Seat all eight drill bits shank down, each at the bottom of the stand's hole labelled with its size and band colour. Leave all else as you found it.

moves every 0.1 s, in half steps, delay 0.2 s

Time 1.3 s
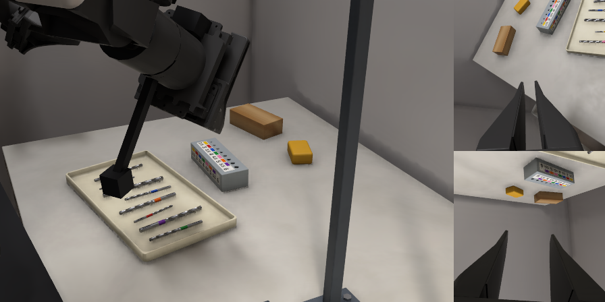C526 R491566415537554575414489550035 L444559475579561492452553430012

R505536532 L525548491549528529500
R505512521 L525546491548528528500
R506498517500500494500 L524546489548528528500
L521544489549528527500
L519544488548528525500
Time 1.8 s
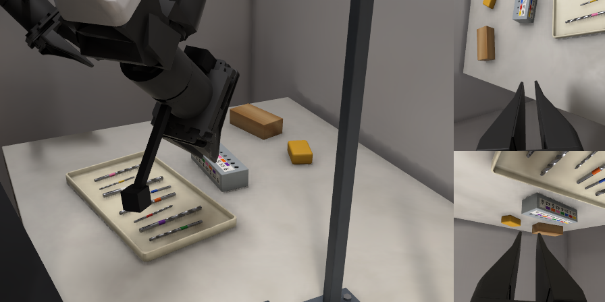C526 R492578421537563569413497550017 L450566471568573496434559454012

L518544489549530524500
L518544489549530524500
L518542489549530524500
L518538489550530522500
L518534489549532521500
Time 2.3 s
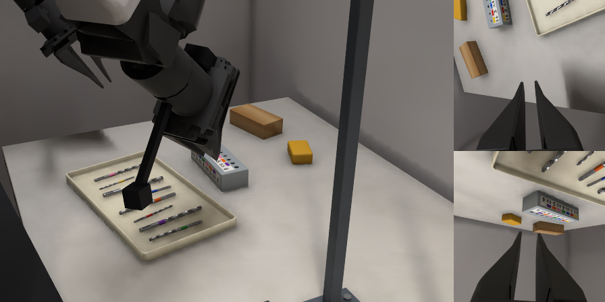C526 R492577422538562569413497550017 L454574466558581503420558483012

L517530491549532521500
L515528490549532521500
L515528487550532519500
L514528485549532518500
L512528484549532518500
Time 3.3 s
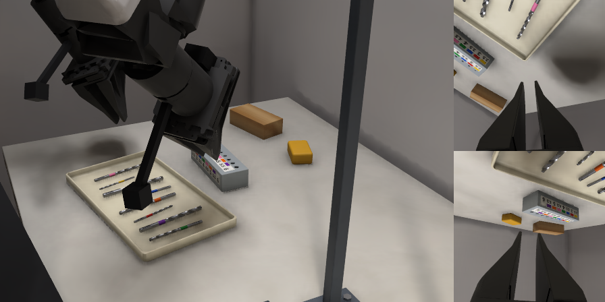C526 R492577422538562569413497550017 L461584454548584524416536541012

L512512481551532512500
L512510478551532512500
L512508478550530511500
L513506477548530510500
L512504478541526508500
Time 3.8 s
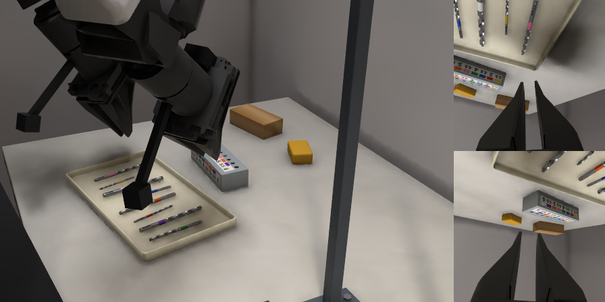C526 R492577422538562569413497550017 L463586448549580535426517565012

L508504480536522506500
L507502484526516505500
L504502490
L504502493511506502500
hold
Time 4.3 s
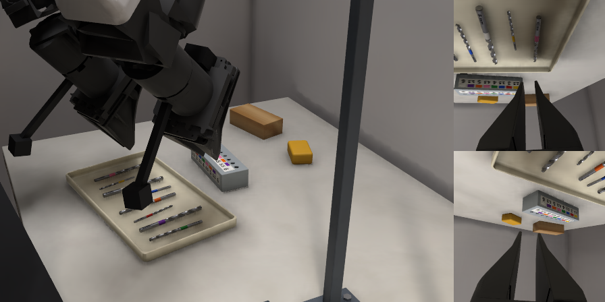C526 R492577422538562569413497550017 L464587441552574542436501577012

hold
hold
L507518496506504497500
L511536488504506493500
L508554483
L498566485504508496500
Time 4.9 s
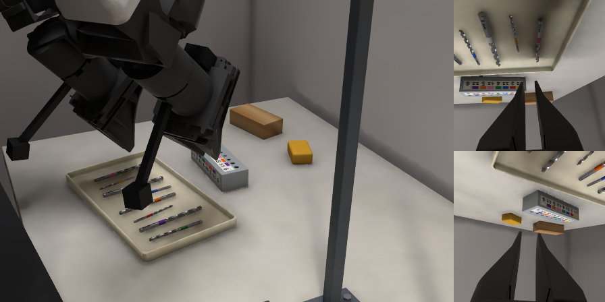C526 R492577422538562569413497550017 L465588441554573543437500578012

L490560490506506500500
L493544496506504500500
L496530499506502500500
L497520503506502500500
L490520507
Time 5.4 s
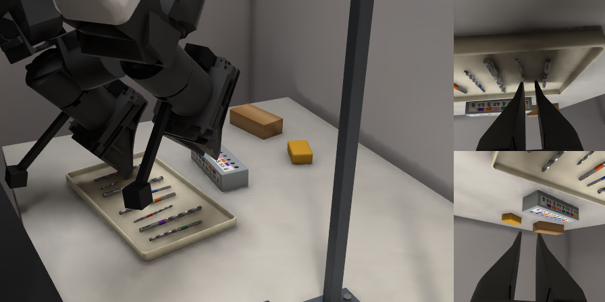C526 R492577422538562569413497550017 L464597438555573541440500580012

hold
hold
L490516507504500504488
hold
hold
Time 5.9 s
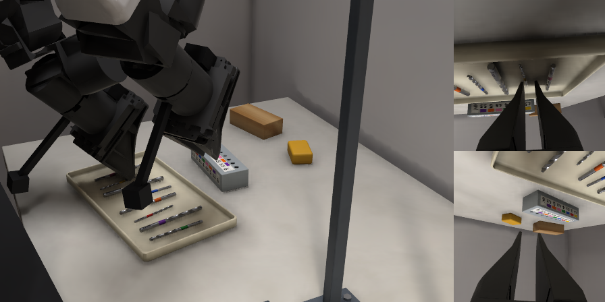C526 R492577422538562569413497550017 L464598438556572542440500580003

hold
hold
hold
hold
hold
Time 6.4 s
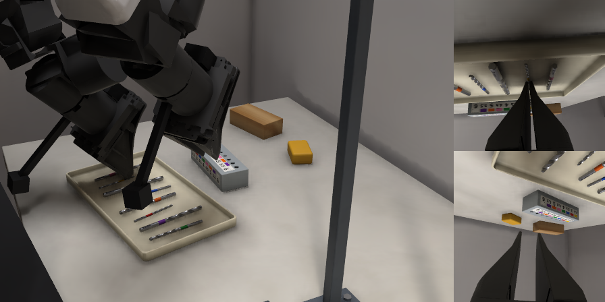C526 R492577422538562569413497550017 L464598438556572542440500580001

L493486504504502504500
R503500508 L499460501503504503500
R504504504498500493500 L503446497496514507500
R506506503498500487500 L511438494486526512500
R507500510502498474500 L523442496477536519500
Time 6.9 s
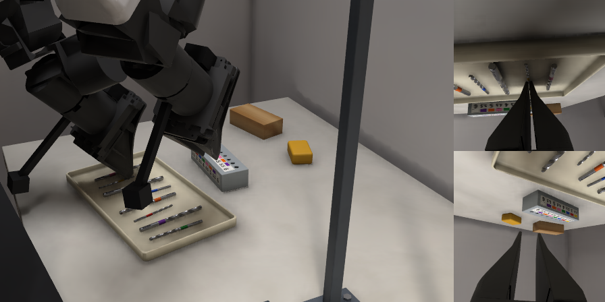C526 R492577422538562569413497550017 L463596439555572542441498580001

R508494521504498460500 L522454509470542527500
R494492530508496450500 L515462522466544534500
R479488540511494444500 L502466527462544538500
R461476551515494443500 L491474524459542544500
R445464558522492444500 L484482518456536544500
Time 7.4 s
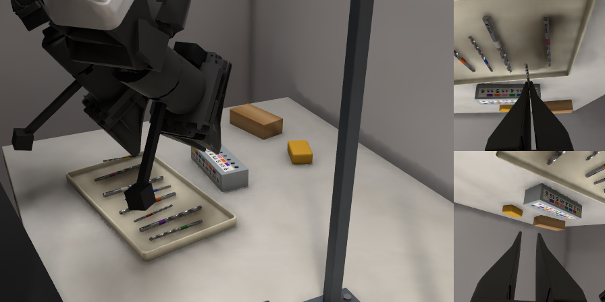C526 R490577425546553571413512547017 L469588444551583522453505588001

R429452562531492449500 L478488509454528547500
R413446561535492456500 L472496504451520553500
R409448557534492466500 L465498497450512557500
R415454552530492476500 L463488493448504556500
R436468539522494485500 L467478486451494553500
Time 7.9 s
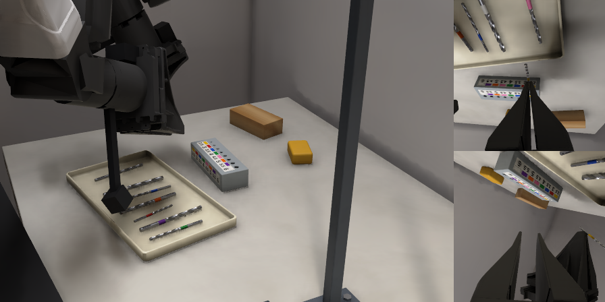C526 R474572436549530582413529541017 L472583450535593496461519590001

R458482527514496491500 L467474480454486553500
R479488519 L469472474457480555500
R493490513507500496500 L472472471460474558500
L472472471464472559500
L474472473467470559500
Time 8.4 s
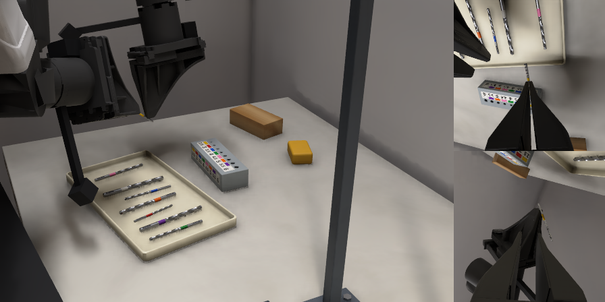C526 R464569440546522586413530539017 L472579450516596477452528583001

L475476474471470558500
L482480475476472552500
L489488482483478539500
R500500506 L495496487490484526500
L497500492
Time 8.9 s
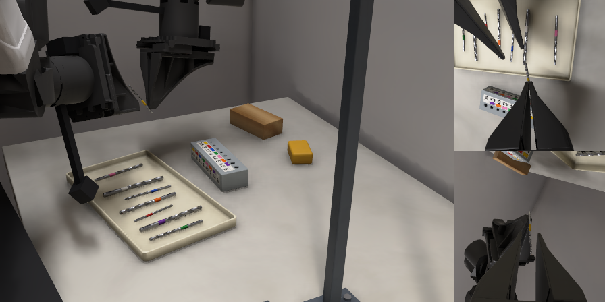C526 R464568441546521586413530539017 L472575446494593463433524570001

hold
hold
L500506497495496506500
L500506497
hold
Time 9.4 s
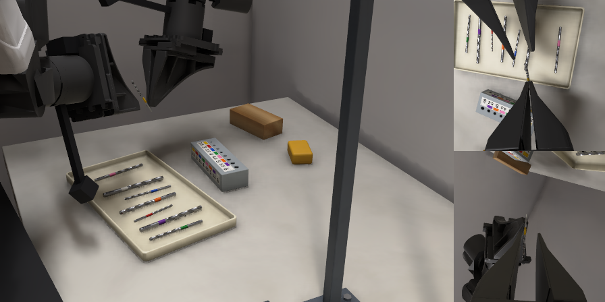C526 R464568441546520586413530539017 L472574446491592462430521568001

hold
R503504511499498499500
R503506517497496497500
R508500527497494497500
R510496534498494496500
R512496531
R512500522497498497500
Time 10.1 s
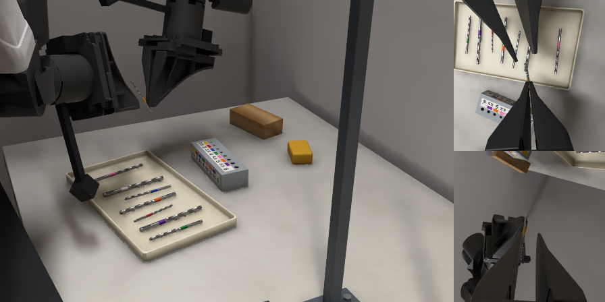C526 R465567443545520587413530538017 L472574445491592461430522568001

R508508512
R506514505
hold
R506516503494500497483
hold
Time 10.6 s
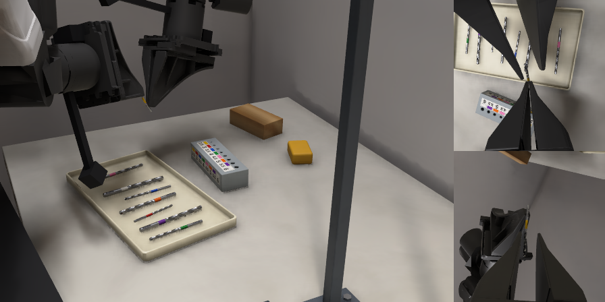C526 R466565446545518588413530538017 L472574445491592461430522568001

hold
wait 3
L503504497496496502511
hold
hold
hold
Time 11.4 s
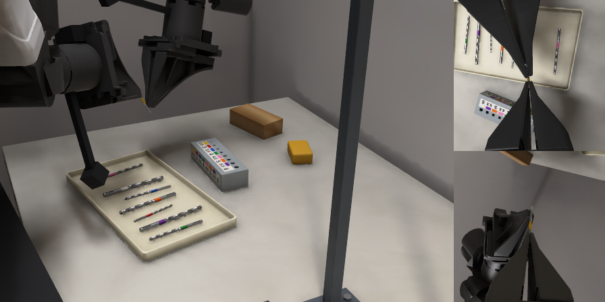C526 R467565445545518587413530539001 L472574446490592461430521568012

L503504506497498503500
L504504520502502504500
L512508531506504497500
L525518540508506488500
R500508506497498500500 L527526547513510477500
R497504506497498503500 L527530550516514465500
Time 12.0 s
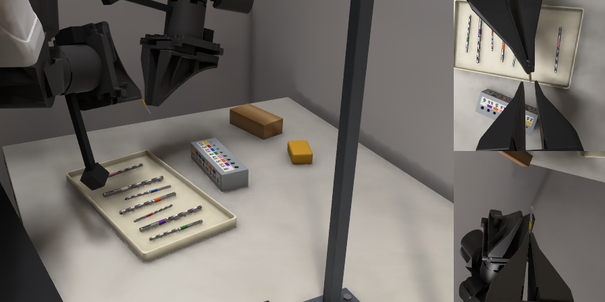C526 R467566445545518587413531539001 L473574447492592462430522568012

R500516508493498510500 L525532556521520454500
R506540511485498522500 L518526560525524447500
R522556518478502532500 L526512566527524435500
R543568524473508543500 L538506568530526430500
R559576528468512549500 L541510568531524428500
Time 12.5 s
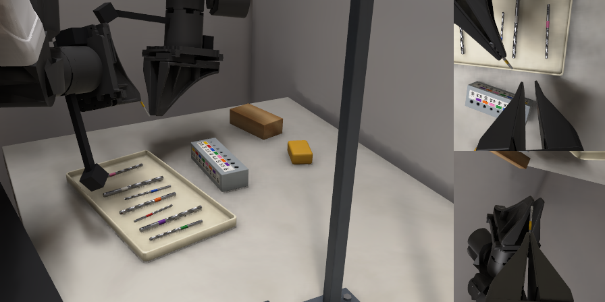C526 R467568447544523587411527537001 L472581454503595469441527576012

R570584530465514555500 L539516567533524430500
R575584531462516555500 L533518561532524434500
R575578534465516552500 L529512557533522438500
R563568535470514546500 L524504547528518447500
R551556531476510538500 L517496535520512461500
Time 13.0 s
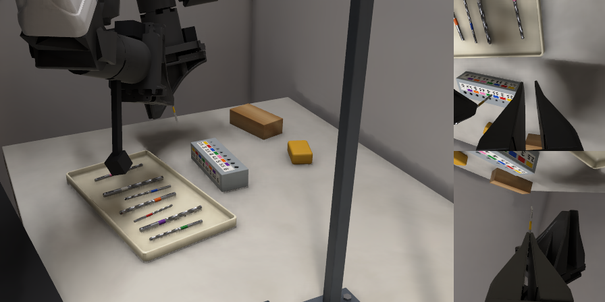C526 R483573456543543579411508544001 L471586462530593480460531586012

R532552519483506527500 L514490524513506474500
R516552507
R504554496489502512500
R498554487
R495546487492500506500
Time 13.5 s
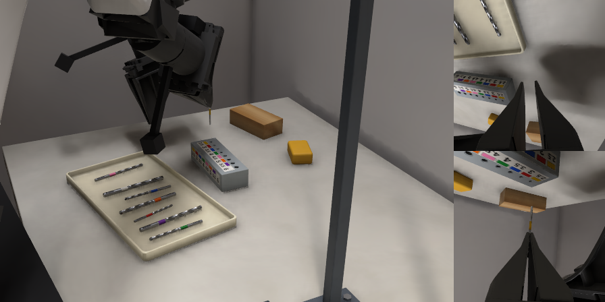C526 R491578462541553574413499549001 L472588465541590484468531589012

R497536489
hold
hold
R501526493501502499500
R505524494505502494500
R504532487504502493500
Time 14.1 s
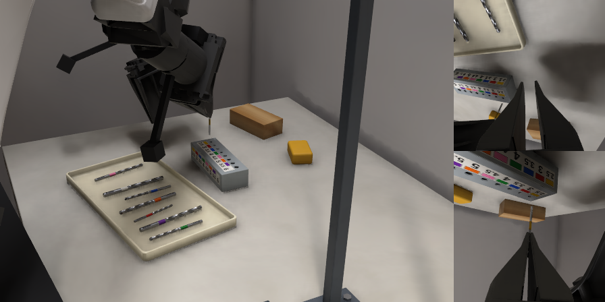C526 R491580461540554574413499549001 L472588465541590484468531590012

R504538481500502494500
R504534484
hold
hold
hold
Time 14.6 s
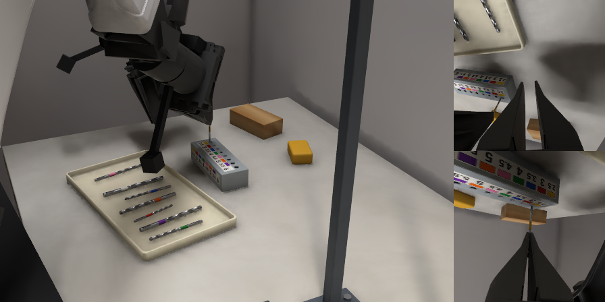C526 R491582460542552574413500549001 L472588465541590484468531590012

hold
hold
R503516494
R501506499497498497500
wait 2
R500516497496500499500
R498526493493500499500
R497542483487500502500
R495554476485500502500
R495554479
R497548483489500500500
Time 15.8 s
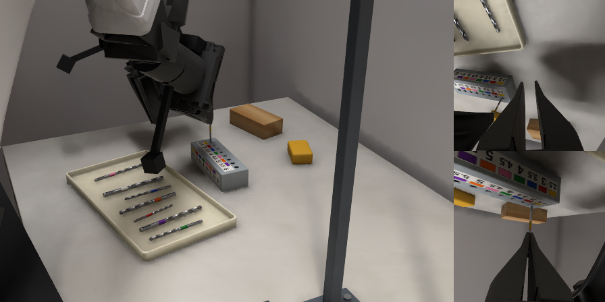C526 R491582460542552575413500549001 L472588465541590484468531590012

R498546487492500500500
R500546489
hold
R498548485
R496552480490500505500
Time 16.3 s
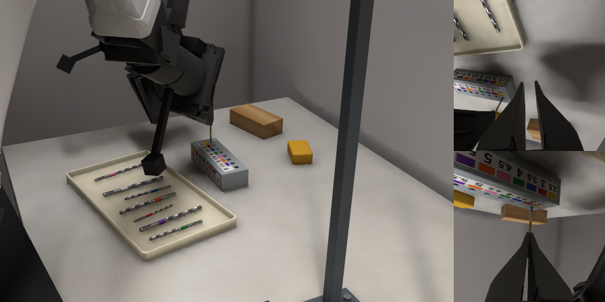C526 R491584460542551575413500549001 L472588465541590484468531590012

R495558476489500509500
R495562476
R494566478
R494566478
R495566476
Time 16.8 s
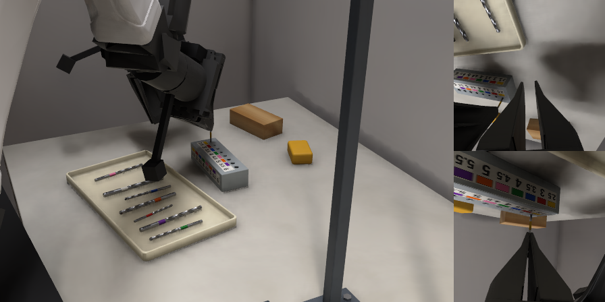C526 R491586460541552575413499549001 L472588465541590484468531590012

R493562475
R495556476
R497544483493500504500
R500530489496500504500
R500528492497500503500
hold
hold
R500500500500500500500
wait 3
R500502500500500500510
R500502500500500500508
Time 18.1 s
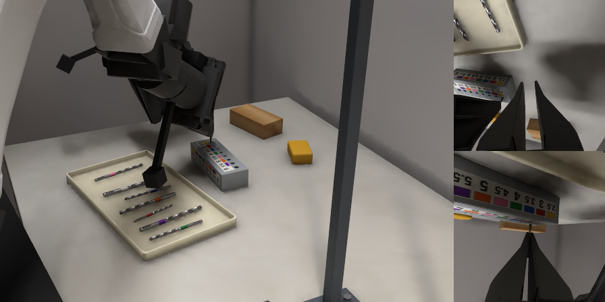C526 R491587460541551575413499549001 L472588465541590484468531590012

hold
hold
hold
R496490493501502501500
R492476485506502500500
R491468475506498500500 L511486497501498490500
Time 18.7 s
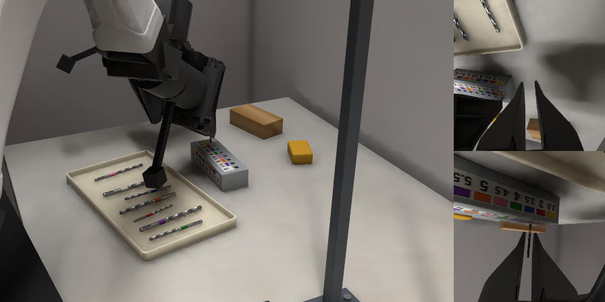C526 R491587460541551575413499549009 L472588465541590484468531590012

R495462468504494498500 L519482482496494480500
R504458463499484501500 L521482462495482473500
R514460456490472505508 L518482443496468466500
R532464445481468515500 L510486419499458475500
R544472432468466525500 L502492404505450488500
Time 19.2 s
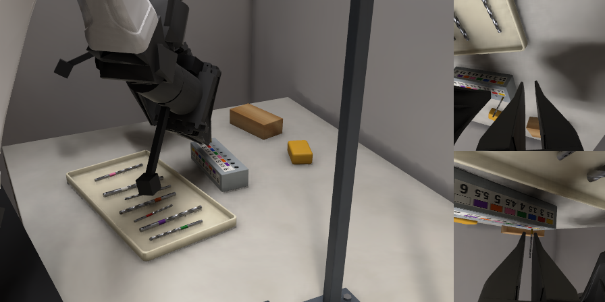C526 R491585454536554576410499544009 L471588460548587485465534587012

R538492426462468535500 L506502399513448504500
R525508433459470544500 L511514401520450516500
R515508440463474548500 L512522399531452523500
R511512442466478551500 L512528399539454528500
R512520451472484542500 L506534399543460527500
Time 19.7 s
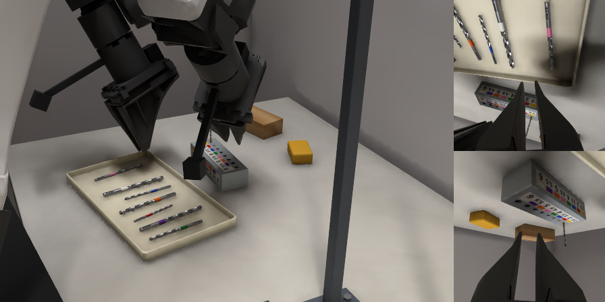C526 R503581444517570569406489534017 L472590437545589500448526581012

R511528464478490532500 L494534404543468524500
R500532470484494520500 L482532420539476520500
L478528438535482516500
L482522458526490510500
L486518476519494506500
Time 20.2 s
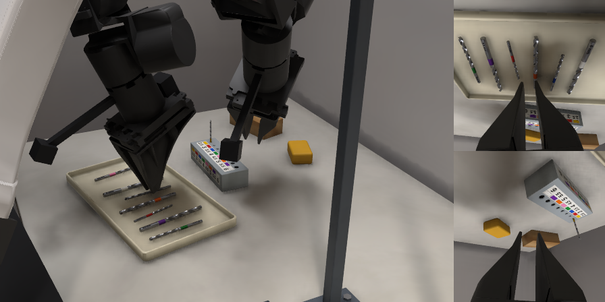C526 R507582440506577564408480532017 L475593416537591519439508579012

L491514492513496504500
hold
hold
hold
L499520501500500503500
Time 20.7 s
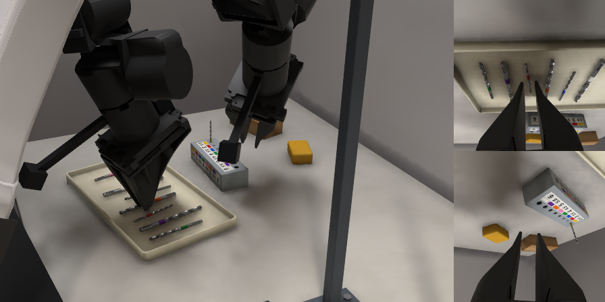C526 R506582439504577563408479532017 L473595412535590526438502578012

L494530497499504504500
L493540496497506503500
L493546493
L489548498497506506500
L486544500499504507500
L487534502
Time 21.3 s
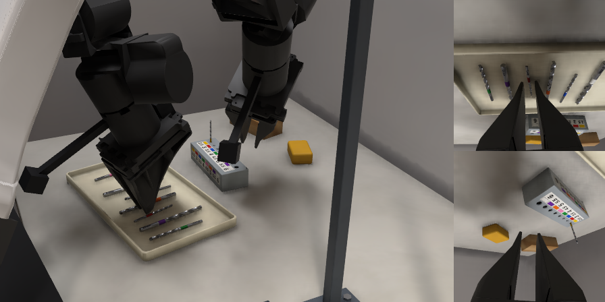C526 R506582439504577563408479532017 L473597412535590525439503579012

hold
L486530500500502506488
hold
L486530500
hold
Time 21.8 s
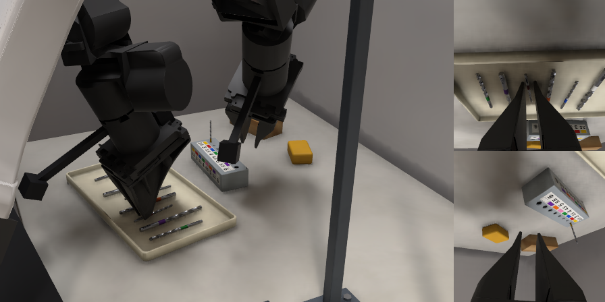C526 R506582439504577563408479532017 L473598412535590524439503579002

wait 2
L497486500500502503500
L507448501500504497500
R492506500497498506500 L526434508502504483500
R482500499496500510500 L546428518506504467500
R460494490491500522500 L563424529510504449500
R438488481481500535500 L567434543513504439500
R417482475476498546500 L558444555516504436500
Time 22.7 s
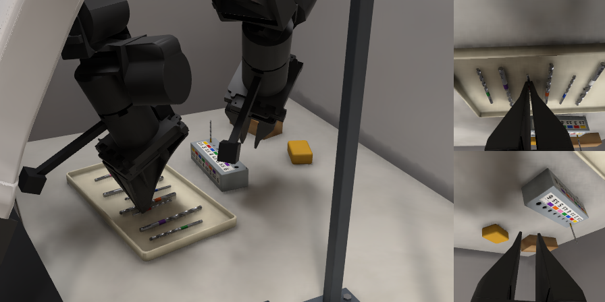C526 R505583439503578562408478532017 L476592413543587525440506580002

R400478472472496553500 L554444559519504433500
R387472469470492559500 L554432559520504429500
R383472462470488562500 L553418555522504427500
R394476464474484555500 L548404545523506426500
R414480469480484545500 L542396540524506427500
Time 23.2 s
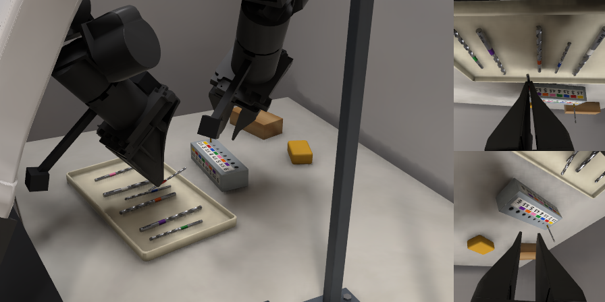C526 R493576437483582554414461533017 L478588424566568532447513583002

R440490479 L538398541527506435500
R463498490492490520500 L533410544528504447500
R479504496 L523444540524502465500
L510478534518500481500
L504494528511498491500
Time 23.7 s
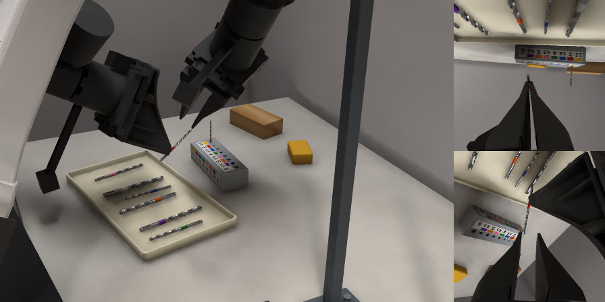C526 R484573434467582547420449531017 L480580430583544535455515588002

hold
hold
hold
R496514519500500503500
R498522531501502501500
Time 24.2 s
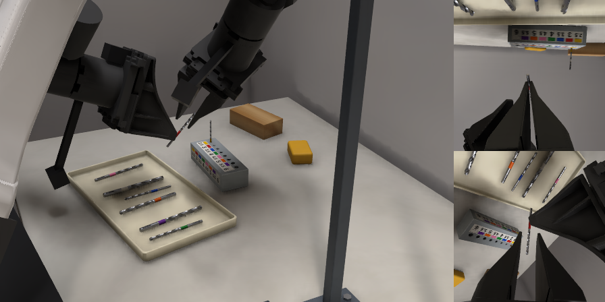C526 R483573433465582546420448531017 L482577432585537537456513589002

R494530541
R490536546502502504500
R490536540
R493530531500500503500
hold
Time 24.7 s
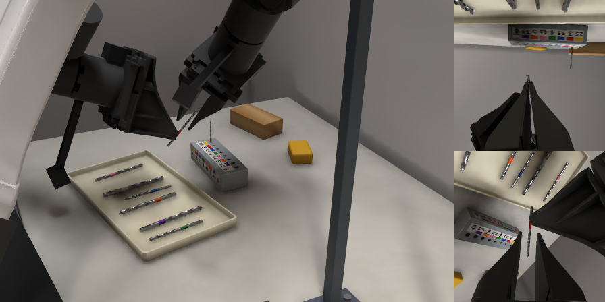C526 R483576437465581547421448531017 L482577432585537537456513589002

hold
R498508514501500501483
hold
hold
hold
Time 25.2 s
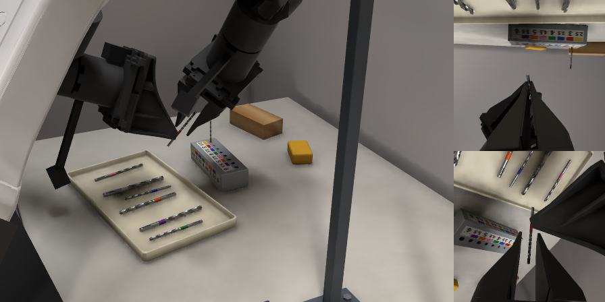C526 R482578439464581546421447531002 L482577432585537537456513589002

hold
hold
L498508511504496501511
hold
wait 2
L492502509
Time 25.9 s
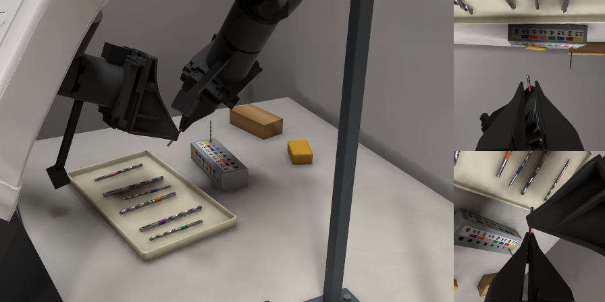C526 R482578439464581546421447531002 L482577433585537537456513589013

L482490505501496501500
R502502513503502497500 L475486501499500501500
R512492517507504490500 L473488494493508504500
R522488523513508477500 L473496497485516510500
R534488534517512464500 L476512502479528519500
R538486541522516453500 L473528524474536531500
R541474552529520445500 L462540552473538541500
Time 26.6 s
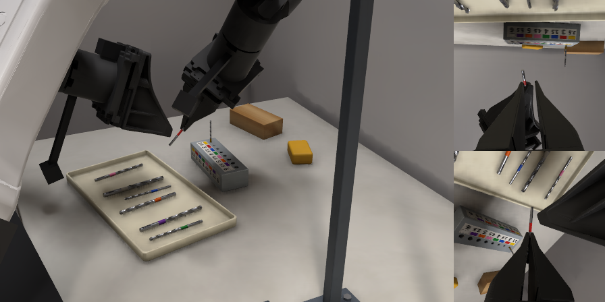C526 R484578440468581548420449531002 L479576432586539534458515590013

R546466562535522439500 L461538568477542545500
R550462563536524438500 L464526571480544545500
R554462562538528439500 L464524565485548546500
R557462556538530442500 L461534562490548548500
R557460550538532442500 L467530559493546546500
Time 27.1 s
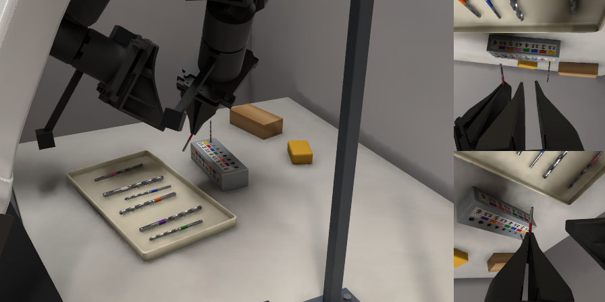C526 R488579445497581559411472535002 L475581449579560514468520593013

R557454548538532445500 L472524562497540541500
R550460549538530448500 L478522556
R540474551535528451500 L483520544499520524500
R527484550532524456500 L485516527498512517500
R513486553530518465500
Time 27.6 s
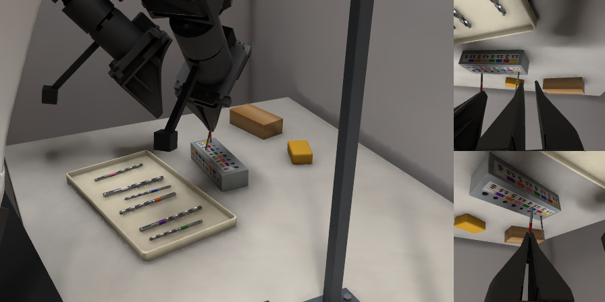C526 R494580451527568568411492545002 L474582464568573502480516597013

R505490554526512475500 L494510500
R499498551521508484500
R495518531510504493500 L499506499499504504500
R492538509500504497500 L500506500
R491544495497502500500
